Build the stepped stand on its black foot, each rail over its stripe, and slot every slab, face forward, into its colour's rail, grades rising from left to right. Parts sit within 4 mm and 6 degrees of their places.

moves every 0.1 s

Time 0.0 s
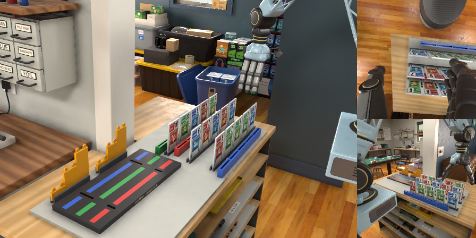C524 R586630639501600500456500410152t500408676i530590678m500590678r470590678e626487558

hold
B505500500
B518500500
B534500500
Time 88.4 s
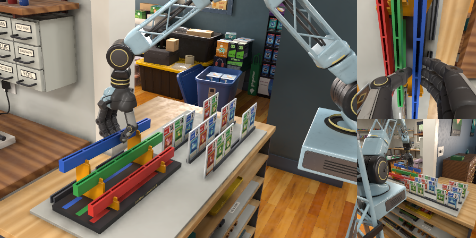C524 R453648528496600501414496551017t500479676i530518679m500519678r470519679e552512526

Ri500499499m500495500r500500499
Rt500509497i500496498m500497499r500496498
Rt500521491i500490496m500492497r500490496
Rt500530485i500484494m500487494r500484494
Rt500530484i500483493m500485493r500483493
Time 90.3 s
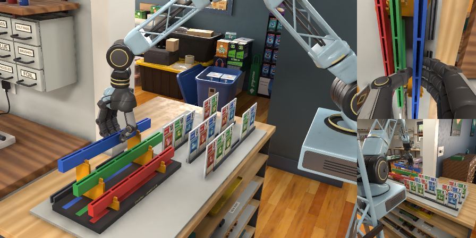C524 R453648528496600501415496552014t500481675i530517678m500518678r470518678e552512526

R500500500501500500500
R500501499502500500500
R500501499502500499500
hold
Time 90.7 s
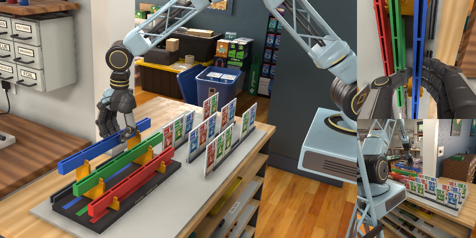C524 R453648528497600504415495552014t500481675i530517678m500518678r470518678e551513524

R500501500501500499500
hold
hold
hold
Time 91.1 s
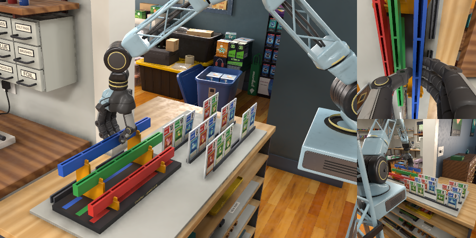C524 R453649528498600505414496552014t500481675i530517678m500518677r470518678e550513523

Rt500527487m500485494r500484494
Rt500514494i500492497m500493497r500492497
Rt500499500i500500501m500500501r500500501
Ri500501500m500501500r500501500
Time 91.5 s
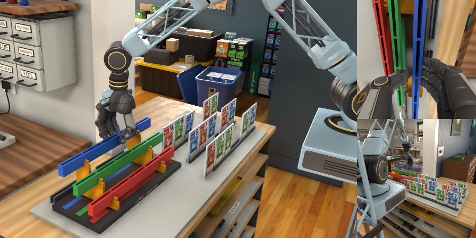C524 R453649528498600505414496552017t500479676i530519679m500519678r470519678e550513523

hold
Rt500500499i500501499m500501499r500501499
Ri500501500m500502500r500502500
Rt500497500i500504500m500504500r500504500
Rt500496500
Rt500497500m500502500r500502500
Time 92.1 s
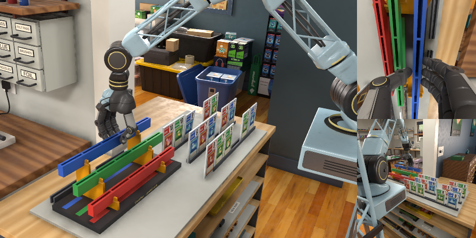C524 R453649528498600505414496552023t500476675i530522678m500523678r470523678e550513524

Ri500502500
Rt500499500
hold
Rm500501500
hold
Ri500499499
R501493500
R501481500t500506498i500496499m500497499r500497499
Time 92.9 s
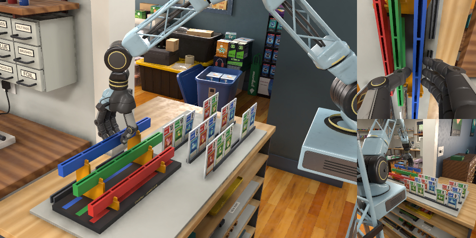C524 R453648528498600505414496552026t500474675i530523678m500524678r470523678e551513524

R505467505t500501500i500499500m500499500r500499500
R511456513t500503500i500499500m500498500r500498500
R524458526t500511497i500495499m500494499r500494499
R537470540500500501500t500500501i500500501m500500501r500499500
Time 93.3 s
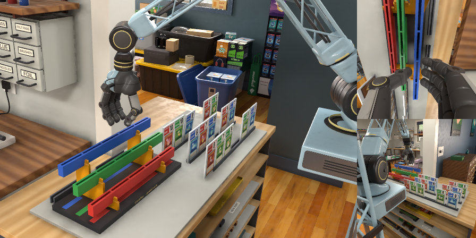C524 R458632533497600505414495552019t500479675i530521677m500521677r470521678e560504526

R545486549t500506498i500496499m500496499r500496499
R548498552499499501500t500494502i500502501m500502501r500503501
R547508552499499501500
R547514552500499501500t500495502r500503501
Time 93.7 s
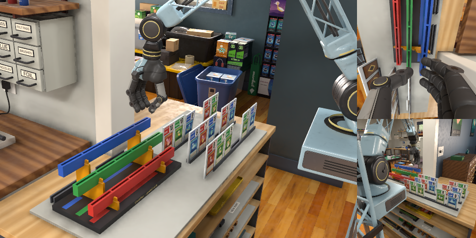C524 R478630554495600504414494551019t500479675i530520678m500521678r470521678e575493534

R543522547
R538531540500500500500i500501500
R525533528500500500500
R513529515
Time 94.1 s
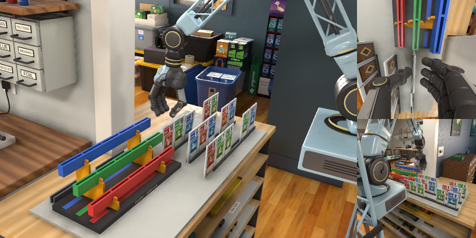C524 R493640569494600503414493550021t500477676i530521678m500521678r470521678e579492542

R504520504
R501512500
hold
R500500500
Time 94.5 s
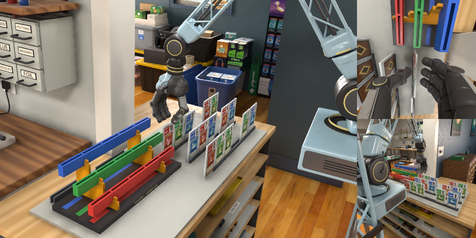C524 R495647572494600503414493550021t500477676i530521678m500521678r470521678e576494544

hold
hold
R500502500
R500511500
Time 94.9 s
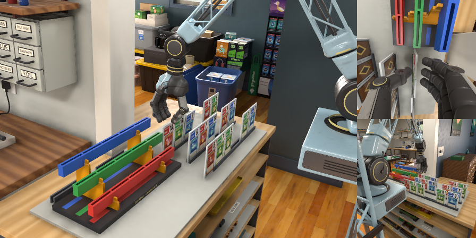C524 R495647572494600504414493550021t500477676i530521678m500521678r470521678e576494544

R500522499500501500500t500502500i500498500m500498500r500498500
R500535499t500505500i500495500m500495500r500495500
R500541500t500508498i500496499m500496499r500496499
R500536501t500501500i500499500m500499500r500499500
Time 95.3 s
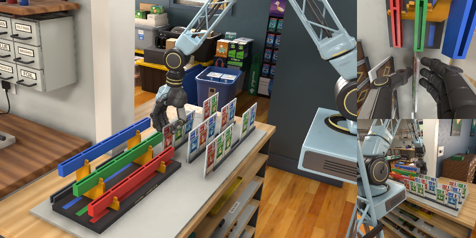C524 R495661571494600503414493551014t500480676i530518678m500518678r470518678e568500546

R500524501t500502500i500497500m500497500r500497500
R501511500t500503500i500496500m500496500r500496500
Rt500504500i500495500m500495500r500495500
R500500500t500504500i500495500m500495500r500495500
